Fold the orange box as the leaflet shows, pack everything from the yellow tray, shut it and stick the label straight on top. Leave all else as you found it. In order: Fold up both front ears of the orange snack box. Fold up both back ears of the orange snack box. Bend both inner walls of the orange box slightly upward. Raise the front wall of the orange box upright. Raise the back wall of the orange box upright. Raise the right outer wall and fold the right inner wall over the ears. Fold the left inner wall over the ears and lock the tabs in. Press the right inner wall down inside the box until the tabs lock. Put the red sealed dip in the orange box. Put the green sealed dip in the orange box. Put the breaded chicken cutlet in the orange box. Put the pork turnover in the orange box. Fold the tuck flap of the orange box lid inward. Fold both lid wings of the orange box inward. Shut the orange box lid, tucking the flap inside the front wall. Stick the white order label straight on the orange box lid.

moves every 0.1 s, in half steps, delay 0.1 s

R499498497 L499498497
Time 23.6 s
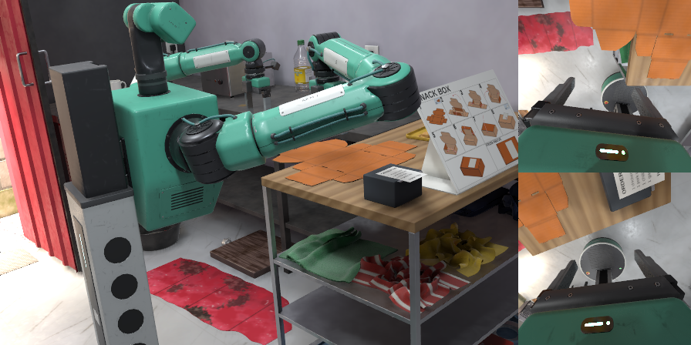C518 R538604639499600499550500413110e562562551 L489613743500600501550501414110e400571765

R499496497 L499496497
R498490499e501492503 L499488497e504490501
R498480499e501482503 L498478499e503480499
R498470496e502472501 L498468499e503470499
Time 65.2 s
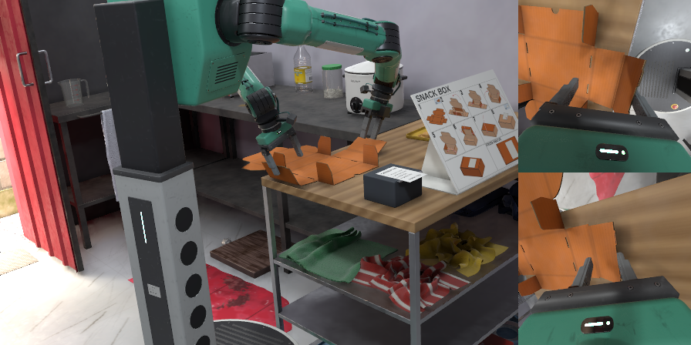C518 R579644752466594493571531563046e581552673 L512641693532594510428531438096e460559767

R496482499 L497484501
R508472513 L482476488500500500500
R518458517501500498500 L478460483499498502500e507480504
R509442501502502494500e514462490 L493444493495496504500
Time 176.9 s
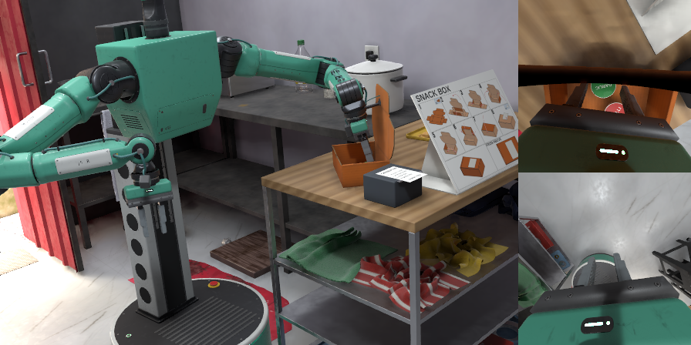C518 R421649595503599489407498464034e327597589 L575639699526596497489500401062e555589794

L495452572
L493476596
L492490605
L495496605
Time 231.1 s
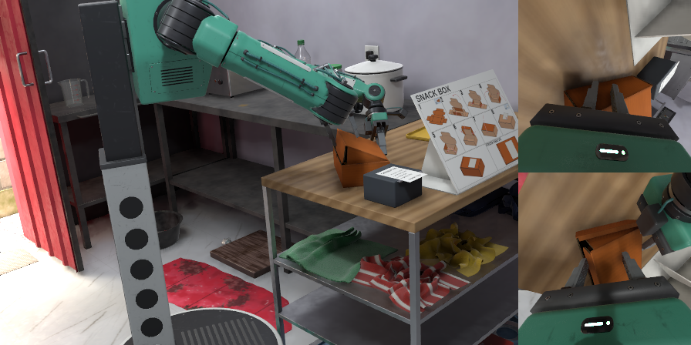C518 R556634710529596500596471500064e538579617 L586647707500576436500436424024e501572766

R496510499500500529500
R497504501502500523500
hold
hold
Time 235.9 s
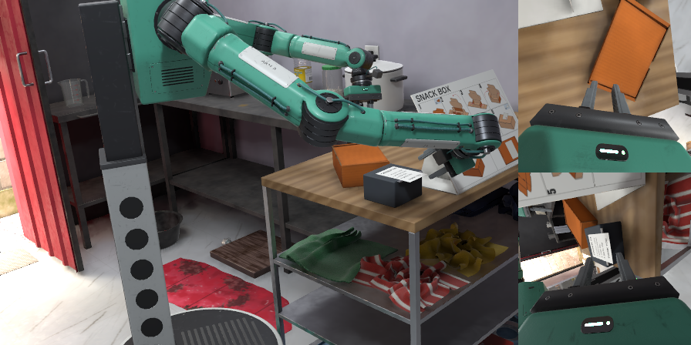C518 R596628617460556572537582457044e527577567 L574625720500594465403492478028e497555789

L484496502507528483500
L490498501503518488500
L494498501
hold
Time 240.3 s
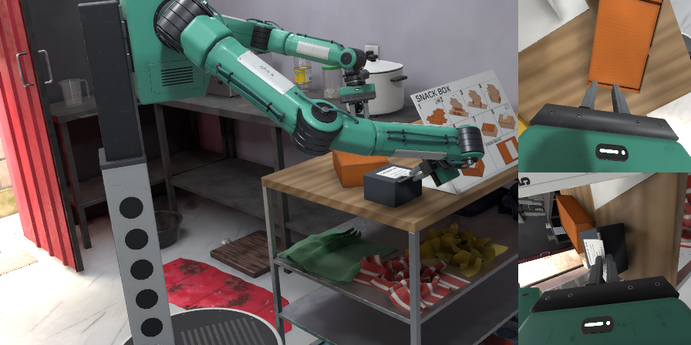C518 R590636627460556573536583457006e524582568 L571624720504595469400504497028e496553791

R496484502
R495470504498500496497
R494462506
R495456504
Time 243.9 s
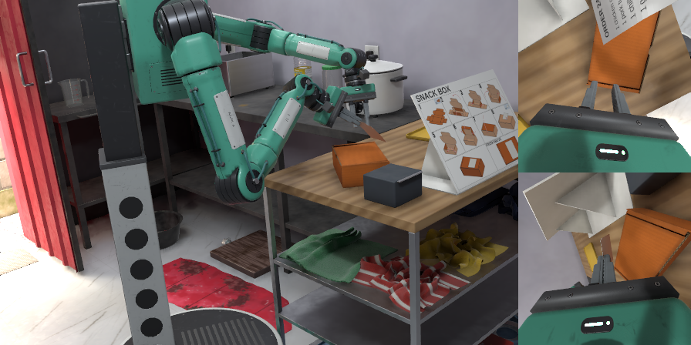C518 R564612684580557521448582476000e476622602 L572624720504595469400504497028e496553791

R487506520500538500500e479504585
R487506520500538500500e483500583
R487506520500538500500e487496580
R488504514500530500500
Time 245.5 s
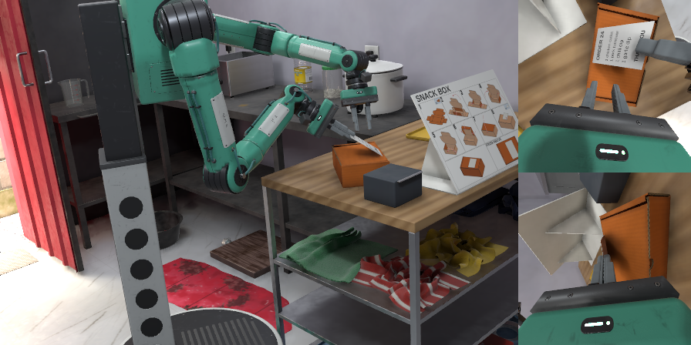C518 R559625689581557484442582500000e466623624 L572625708504595469400504497028e500555785

R484538499 L496512413e531504439
R488532499 L498528431500500500500e521518444
R493522500 L496540456
R494510501 L496540481
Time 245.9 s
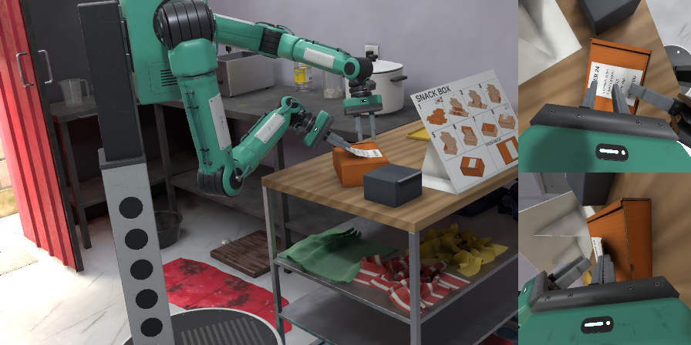C518 R556633689581557484443582501000e463623622 L572629690504595469400503497028e506557772

L498534496
L499524502
L497516501
L498514499
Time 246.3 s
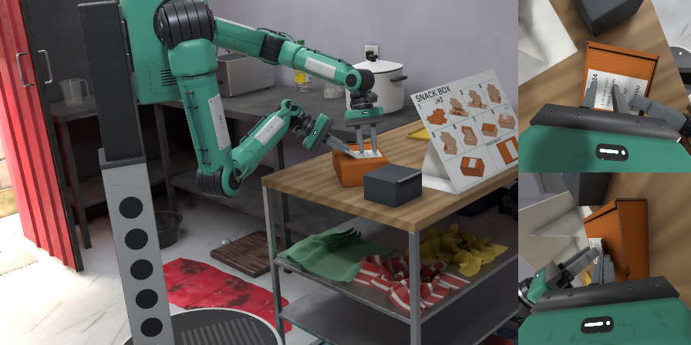C518 R556635689581557484443582500000e462624622 L571637688504595469400503497028e506562769

L498514499
R498496499
L498512499
hold
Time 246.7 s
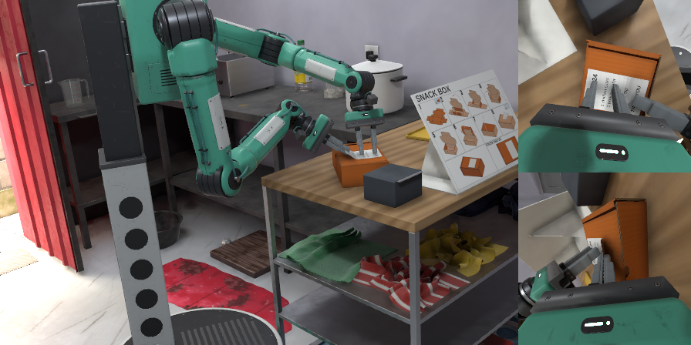C518 R556636689580557484442582500000e462624622 L571637688504595469400503497028e506562768

hold
R498492499499500497513
R498490499
R496492499
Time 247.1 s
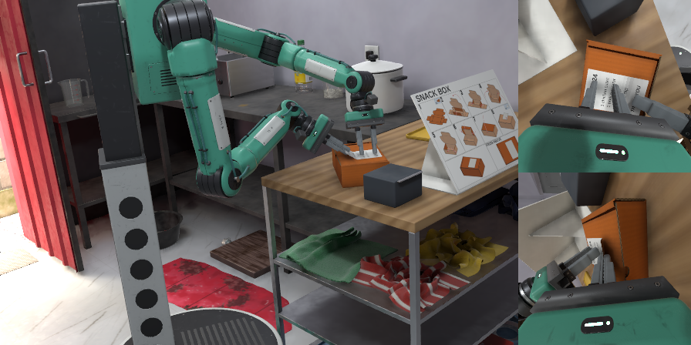C518 R556635689581557484442582500005e463624621 L571638688503595469400503497028e506562768

R493492500
R488496499
R479498498
R475498498
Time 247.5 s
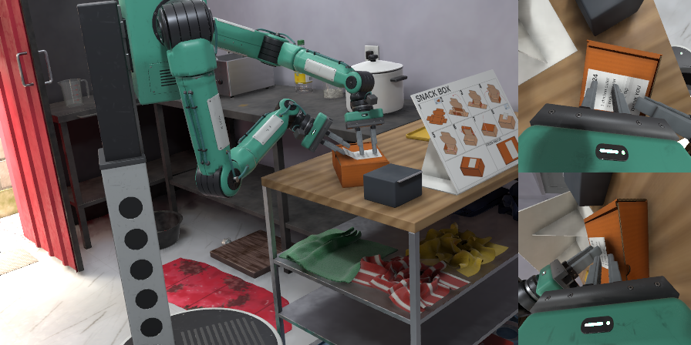C518 R554634689581556484443582500013e462624622 L571638688504595469400503497028e506562768

R474496499 L498508499
R471492500 L498498499
R469486496e486500493 L494486498
R462474482e483502482 L479476498
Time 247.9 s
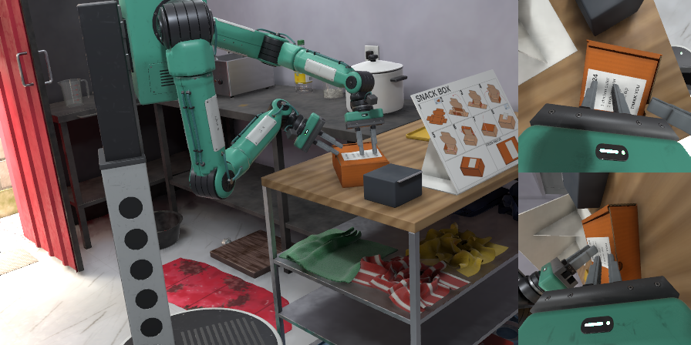C518 R549634689581557484443582500013e457624621 L571638688504595469400503497028e506562768

R454464464e474502471 L464474500
R456460451e471502461 L454486500
R464460442e476500457 L455498499
R474468449 L471514500
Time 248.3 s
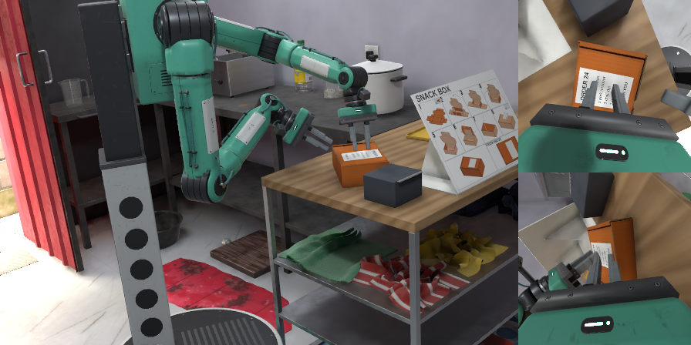C518 R540627683581557485443582500013e452624614 L565634688504595469400504497028e504560773

R482478462 L491522499
R492488480 L498522499
L498518499
hold
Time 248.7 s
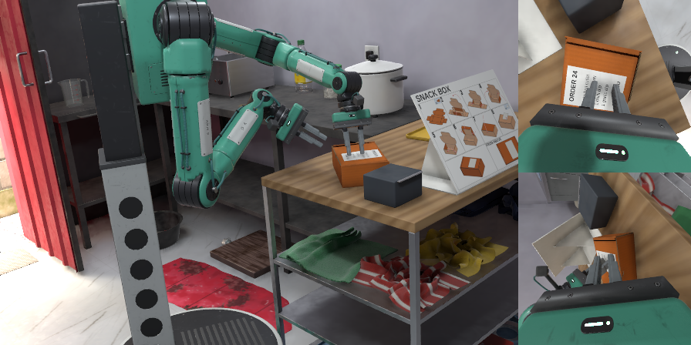C518 R537622674581557485443582500013e448624608 L562638688504595469400503497028e503563774

R497498501
hold
L497508501
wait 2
R501500498
R502500497
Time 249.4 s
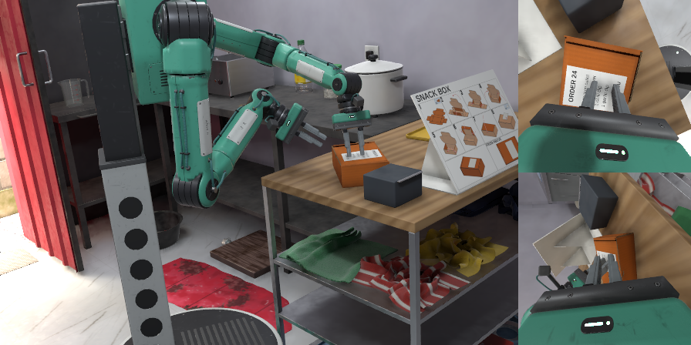C518 R536622674581556484443582500013e448624608 L562638688504595469400504497028e502563774

hold
hold
hold
R499482483500500500540 L497482501502500501522e505484503
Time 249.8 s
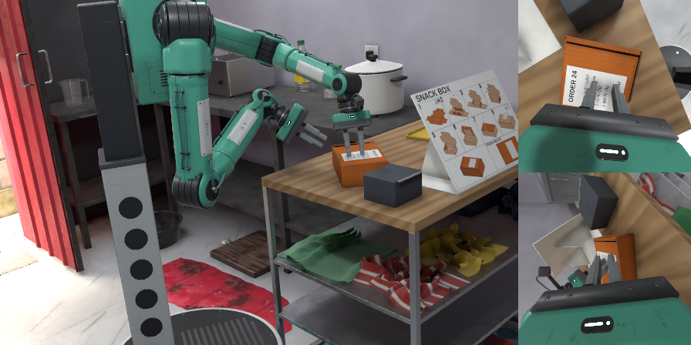C518 R537622674581556484443582500013e449624608 L562638688504595469400504497028e502563774

R499464466500500500540 L498454503e508470510
R498452456500500500539 L501428517e502462526
R497448455 L502424537e493462539
R495454461 L505434561e487462549
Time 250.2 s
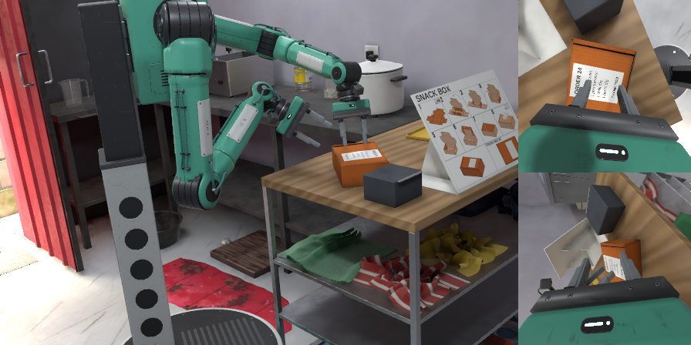C518 R537614667581557485443582500060e449624605 L562627690504595470400503497050e503558777

R498466470 L505452578
R499482483 L507458587
L508458585
L507460579
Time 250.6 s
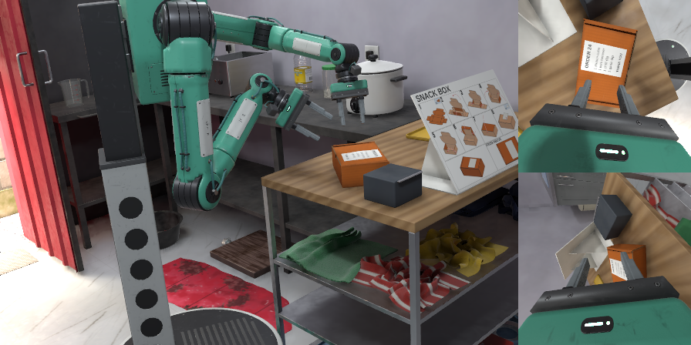C518 R537608661581557485443582500060e450624602 L563617707504595469400503497050e498551789

L505466568
L503474553500500500500
R498498499 L503480536e487484520
L499488519
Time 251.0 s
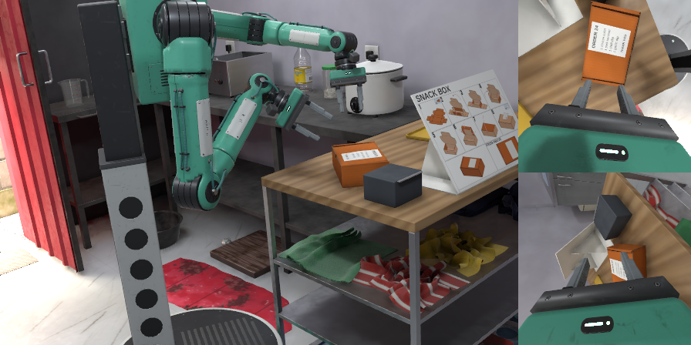C518 R537608661581557484443582500060e449624602 L565610721504595469400503497050e493547797

L499496504
hold
hold
hold
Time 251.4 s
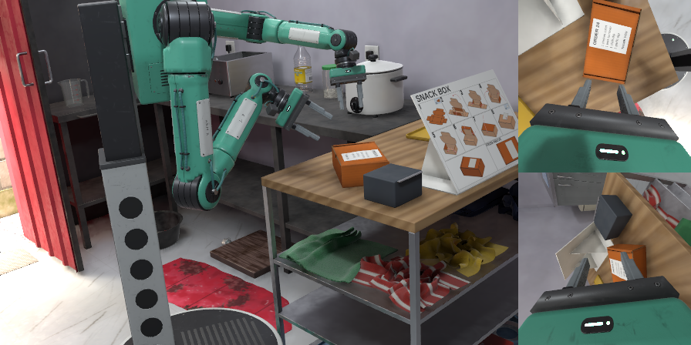C518 R537608661581557484443582500060e449624602 L565609723504595469400503497050e492546799

hold
L498498496
hold
hold
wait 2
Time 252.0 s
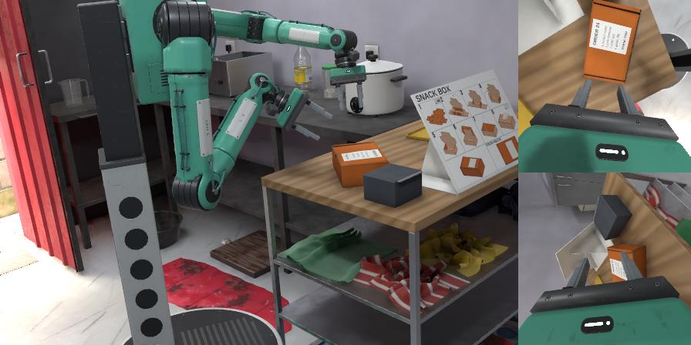C518 R537608661581557484443582500060e449624602 L565609723504595469400503497050e492546799

hold
hold
hold
hold
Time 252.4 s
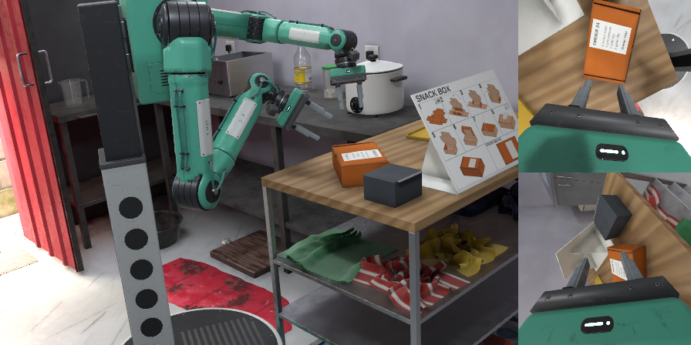C518 R537608661581557484443582500060e449624602 L565609723504595469400503497050e492546799

hold
hold
hold
hold
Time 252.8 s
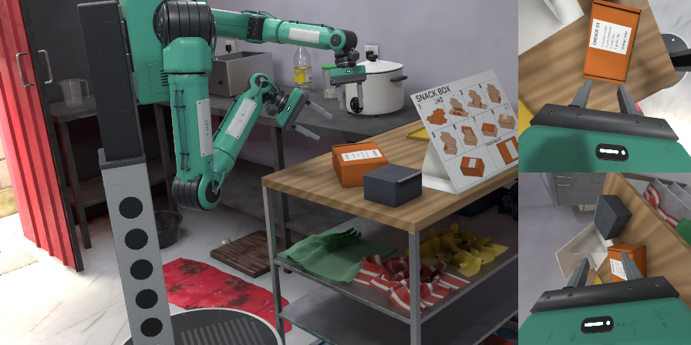C518 R537608661581557484443582500060e449624602 L565609723504595469400503497050e492546799

done
